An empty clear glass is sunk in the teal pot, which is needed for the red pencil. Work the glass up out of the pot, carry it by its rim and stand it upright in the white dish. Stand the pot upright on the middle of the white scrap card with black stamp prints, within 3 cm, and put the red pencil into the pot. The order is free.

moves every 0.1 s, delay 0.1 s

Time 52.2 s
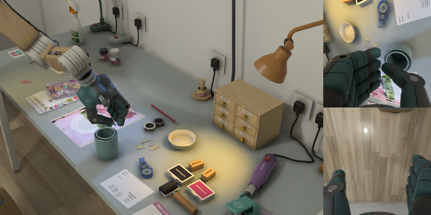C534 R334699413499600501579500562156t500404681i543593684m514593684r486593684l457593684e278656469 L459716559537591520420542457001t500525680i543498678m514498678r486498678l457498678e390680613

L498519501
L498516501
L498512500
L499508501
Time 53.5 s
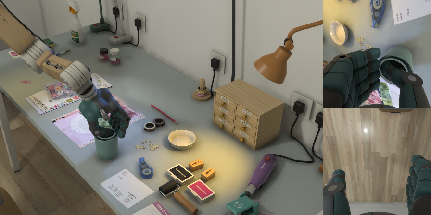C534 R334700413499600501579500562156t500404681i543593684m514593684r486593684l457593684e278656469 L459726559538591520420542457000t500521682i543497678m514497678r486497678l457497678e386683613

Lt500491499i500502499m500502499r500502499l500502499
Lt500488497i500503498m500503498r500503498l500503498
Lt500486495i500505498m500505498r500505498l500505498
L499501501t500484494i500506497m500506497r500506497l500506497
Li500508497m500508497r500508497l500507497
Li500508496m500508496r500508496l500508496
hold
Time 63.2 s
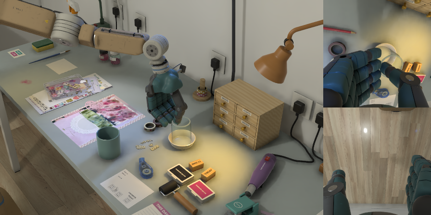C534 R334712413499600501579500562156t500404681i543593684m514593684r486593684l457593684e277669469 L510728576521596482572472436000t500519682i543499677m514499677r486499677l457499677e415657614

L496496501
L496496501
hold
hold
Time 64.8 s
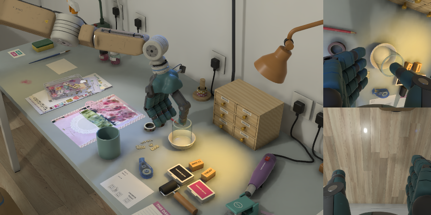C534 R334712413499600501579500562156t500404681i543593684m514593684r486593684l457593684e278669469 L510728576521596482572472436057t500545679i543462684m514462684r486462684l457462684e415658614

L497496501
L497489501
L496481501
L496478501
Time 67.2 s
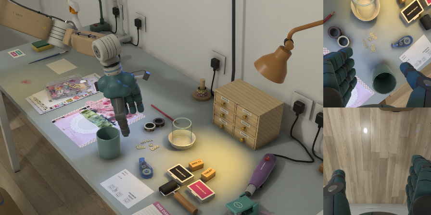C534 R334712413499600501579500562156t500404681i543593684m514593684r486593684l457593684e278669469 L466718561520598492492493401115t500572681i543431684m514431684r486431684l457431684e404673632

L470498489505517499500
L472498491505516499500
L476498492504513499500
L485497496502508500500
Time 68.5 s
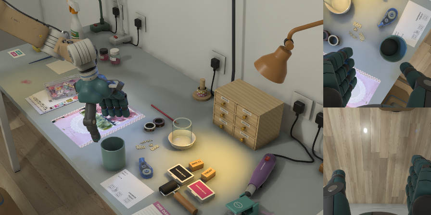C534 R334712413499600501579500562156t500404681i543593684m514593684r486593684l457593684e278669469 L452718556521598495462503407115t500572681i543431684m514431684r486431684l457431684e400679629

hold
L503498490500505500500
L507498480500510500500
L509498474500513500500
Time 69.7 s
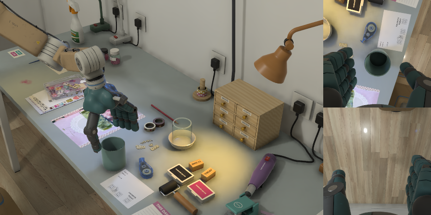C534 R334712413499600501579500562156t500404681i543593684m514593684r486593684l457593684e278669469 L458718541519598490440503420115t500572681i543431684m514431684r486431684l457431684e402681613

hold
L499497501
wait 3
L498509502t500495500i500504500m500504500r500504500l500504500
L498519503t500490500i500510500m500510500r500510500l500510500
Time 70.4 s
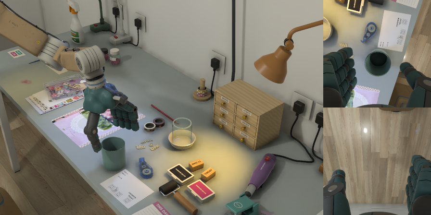C534 R334712413499600501579500562156t500404681i543593684m514593684r486593684l457593684e278669469 L459720541519598490440504420114t500572681i543432684m514432684r486432684l457432684e401681614

L498524502t500489500i500511500m500511500r500511500l500511500
L499521501t500489500i500511500m500511500r500511500l500511500
L499520501t500489500i500511500m500511500r500511500l500511500
L498517500t500489500i500511500m500511500r500511500l500511500
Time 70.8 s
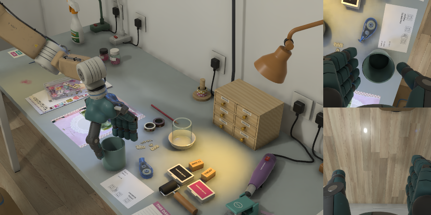C534 R334712413499600501579500562156t500404681i543593684m514593684r486593684l457593684e278669469 L459730542518598490440503420090t500561681i543445684m514445684r486445684l457445684e398686614

L498509500t500489500i500511500m500511500r500511500l500511500
Lt500489500i500505500m500505500r500505500l500505500
Lt500502500i500505500m500505500r500505500l500505500
Lt500491499i500503499m500503499r500503499l500503499
Lt500480497i500508499m500508499r500508499l500508499
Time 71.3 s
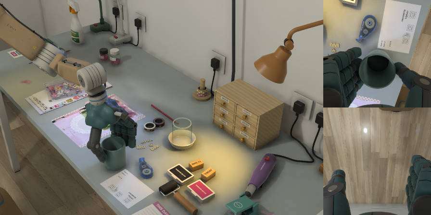C534 R334712413499600501579500562156t500404681i543593684m514593684r486593684l457593684e278669469 L459733542519598490440503420076t500555681i543453684m514453684r486453684l457453684e397687613

Lt500470494i500511498m500511498r500511498l500511498
hold
Li500513498m500513498r500513498l500513498
Lt500475495i500512498l500512498
Lt500477496m500512498r500512498
Lt500478496i500511498l500511498
Lt500478497m500511499r500511499
Lt500479497i500510499l500510499
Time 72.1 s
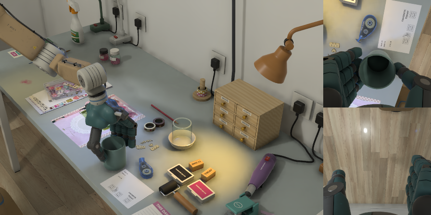C534 R334712413499600501579500562156t500404681i543593684m514593684r486593684l457593684e278669469 L458733541519598490440503420072t500552680i543454684m514454684r486454684l457454684e397687613

Lm500510499r500510499
hold
L498497500
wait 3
L499485500
L499475500
L499471500
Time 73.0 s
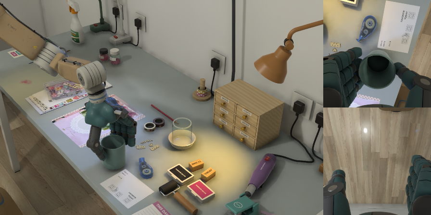C534 R334712413499600501579500562156t500404681i543593684m514593684r486593684l457593684e278669469 L458729541519598490440503420072t500552680i543454684m514454684r486454684l457454684e398685614

L498475501
L498484501
L499493501
hold
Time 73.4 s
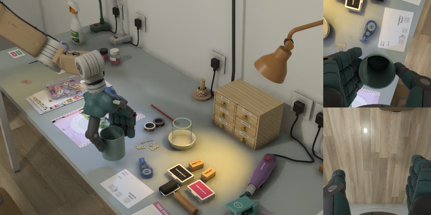C534 R334712413499600501579500562156t500404681i543593684m514593684r486593684l457593684e278669469 L458723541519598490440503420072t500552680i543454684m514454684r486454684l457454684e400683614

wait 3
L498498500
hold
L499498501
hold
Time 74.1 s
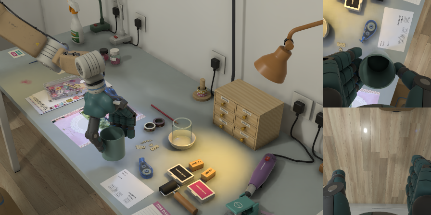C534 R334712413499600501579500562156t500404681i543593684m514593684r486593684l457593684e278669469 L458723541519598490440503420072t500552680i543454684m514454684r486454684l457454684e400683614

hold
L504497486
L511497472
L515497462
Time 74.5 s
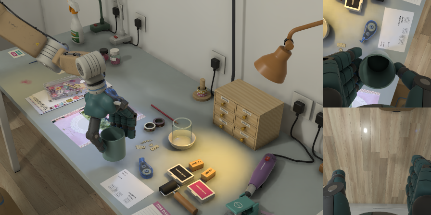C534 R334712413499600500579501562156t500404681i543593684m514593684r486593684l457593684e278669469 L459723540518598490440503420072t500552680i543454684m514454684r486454684l457454684e400683611

L516497459
L517496457
L516497460
L512503468
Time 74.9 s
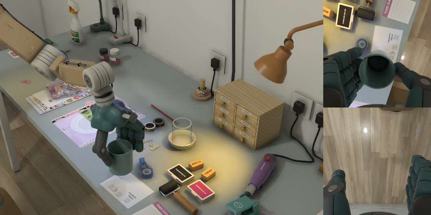C534 R334712413499600500579501562156t500404681i543593684m514593684r486593684l457593684e278669469 L468723520517598491440503420072t500552680i543454684m514454684r486454684l457454684e402675586

L507510478
L503515490
L500516497
L498510501
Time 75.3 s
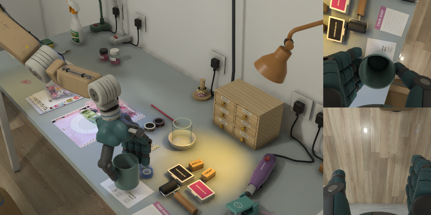C534 R334712413499600500579500562156t500404681i543593684m514593684r486593684l457593684e278670469 L471729511518598491440504420072t500552680i543454684m514454684r486454684l457454684e401673578

hold
hold
hold
hold
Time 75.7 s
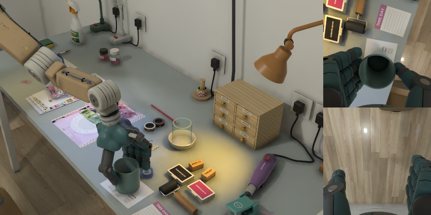C534 R334712413499600501579500562156t500404681i543593684m514593684r486593684l457593684e278670469 L471731511519598490440504420072t500552680i543454684m514454684r486454684l457454684e401673578

L498499501
L498501501
L498502501
L498502501
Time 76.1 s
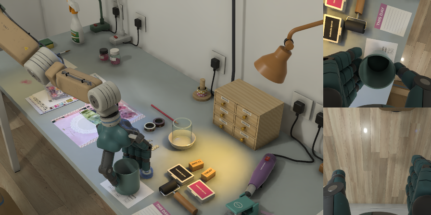C534 R334712413499600501579500562156t500404681i543593684m514593684r486593684l457593684e278669469 L471733511519598490440503420072t500552680i543454684m514454684r486454684l457454684e400674578

L498502501
L498497501
hold
hold
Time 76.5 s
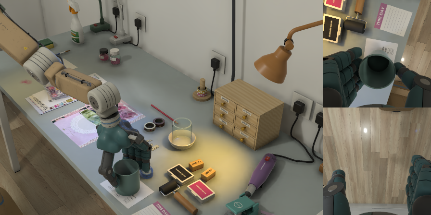C534 R334712413499600501579500562156t500404681i543593684m514593684r486593684l457593684e278669469 L471733511519598491440504420072t500552680i543454684m514454684r486454684l457454684e400674578

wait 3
Lt500485499i500507499m500507499r500507499l500507499
Lt500496500i500502500m500502500r500502500l500502500
Lt500501500i500499500m500499500r500499500l500499500
Lt500501500i500498500m500498500r500498500l500498500
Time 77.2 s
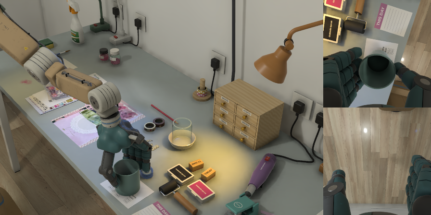C534 R334712413499600501579500562156t500404681i543593684m514593684r486593684l457593684e278669469 L471733511519598490440504420075t500554680i543453684m514453684r486453684l457453684e400674578

Lt500501500i500498500m500498500r500498500l500498500
Lt500502500i500497500m500497500r500497500l500497500
Lt500506500i500493500m500493500r500492500l500493500
Lt500507500i500493500m500493500r500492500l500493500
Lt500505500r500494500
Lt500501500
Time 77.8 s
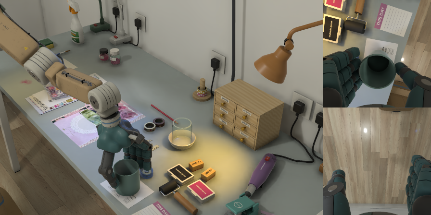C534 R334712413499600501579500562156t500404681i543593684m514593684r486593684l457593684e278669469 L471733511519598490440504420087t500559680i543446684m514446684r486446684l457446684e400674578

L498494501r500499500
L498480501
L498466500
L498462500
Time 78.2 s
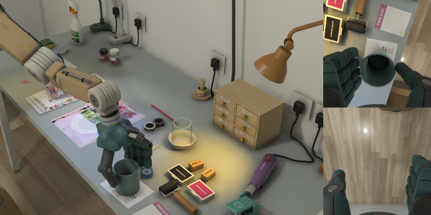C534 R334712413499600501579500562156t500404681i543593684m514593684r486593684l457593684e278669469 L471730511519598490440504420089t500560680i543445684m514445684r486445684l457445684e401673579

L498469501
L499482501
hold
hold
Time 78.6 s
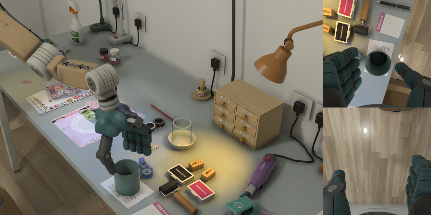C534 R334712413499600501579500562156t500404681i543593684m514593684r486593684l457593684e278669469 L471718511519598490440504420089t500559680i543445684m514445684r486445684l457445684e403670579

hold
Lt500486500i500513500m500513500r500513500l500513500
Lt500480502
Lt500476499
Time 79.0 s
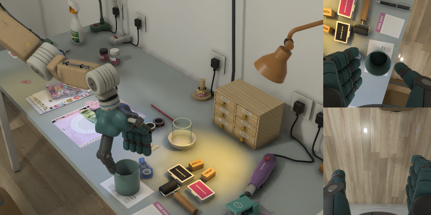C534 R334712413499600501579500562156t500404681i543593684m514593684r486593684l457593684e278669469 L471718511519598490440504420073t500552681i543453684m514453684r486453684l457453684e403670579

Lt500474497
Lt500474495
Lt500477495
Lt500479496
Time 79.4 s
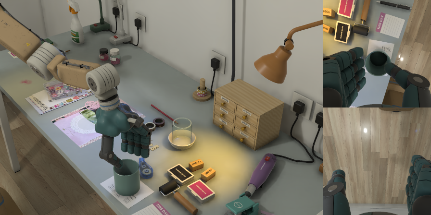C534 R334712413499600501579500562156t500404681i543593684m514593684r486593684l457593684e278669469 L472718511519598490440504420046t500529678i543457684m514457684r486457684l457457684e403670579

Lt500481496
Lt500482495
Lt500482494
Lt500482494
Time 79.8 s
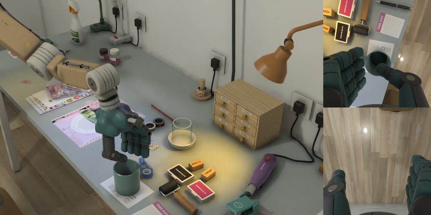C534 R334712413499600501579500562156t500404681i543593684m514593684r486593684l457593684e278669469 L471718511519598490440504420024t500507673i543457684m514457684r486457684l457457684e403670579

Lt500485495
L498498503t500490496
L500501519502501499500
L503505536505502498500
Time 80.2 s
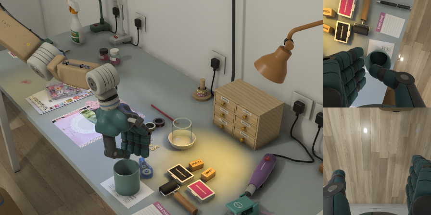C534 R334712413499600501579500562156t500404681i543593684m514593684r486593684l457593684e278669469 L471718512519598491440504420011t500494669i543457684m514457684r486457684l457457684e403670579

L505508547506503498500
L505508549506503498500
L506508550507503497500
L506508549507503497500
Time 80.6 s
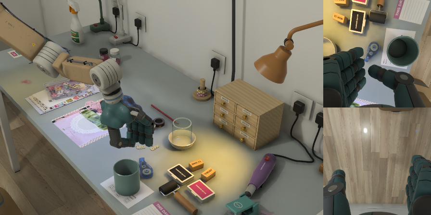C534 R334712413499600501579500562156t500404681i543593684m514593684r486593684l457593684e278669469 L474722533522597498437513424010t500493668i543457684m514457684r486457684l457457684e404675592

L505509549507502498500
L505508550507502498500
L506508550507503498500
L506508550507503498500
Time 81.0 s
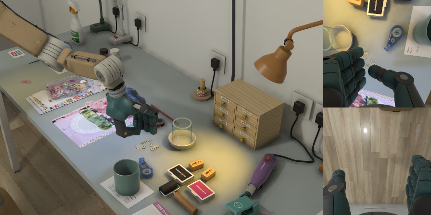C534 R334712413499600501579500562156t500404681i543593684m514593684r486593684l457593684e278669469 L478728557526596508434524429009t500493668i543457684m514457684r486457684l457457684e404679612

L505509550507502497500
L505508549507502497500
L505508549507503498500
L505508549507503498500
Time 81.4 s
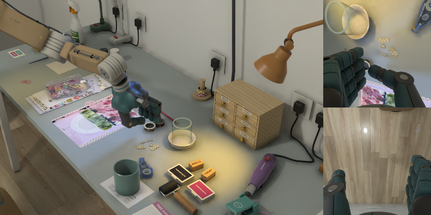C534 R334712413499600501579500562156t500404681i543593684m514593684r486593684l457593684e278669469 L481732576530594516433533434009t500493668i543457684m514457684r486457684l457457684e402679623

L506509550507502497500
L506508549507503497500
L505507547507503497500
L504506544506502497500
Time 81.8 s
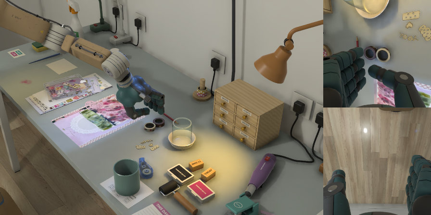C534 R334712413499600501579500562156t500404681i543593684m514593684r486593684l457593684e278669469 L484737598534591524431542441009t500493668i543457684m514457684r486457684l457457684e400677637

L503505535505501498500
L502503524503501499500
L500500512502501499500
hold
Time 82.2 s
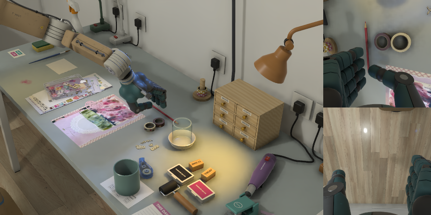C534 R334712413499600501579500562156t500404681i543593684m514593684r486593684l457593684e278669468 L486740611537588529431547445009t500493668i543457684m514457684r486457684l457457684e398674646

hold
hold
L503508507
L507518514
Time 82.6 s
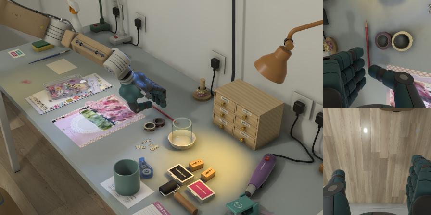C534 R334712413499600501579500562156t500404681i543593684m514593684r486593684l457593684e278669468 L487740611538588529431548446009t500493668i543457684m514457684r486457684l457457684e398674646

L509522514
L509517510
L505508506
hold
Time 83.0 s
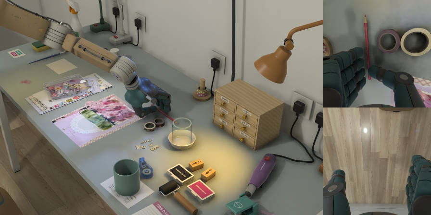C534 R334712413499600500579500562156t500404681i543593684m514593684r486593684l457593684e278669468 L491749617537588529431547445009t500493668i543457684m514457684r486457684l457457684e397677644

hold
hold
hold
L500499500
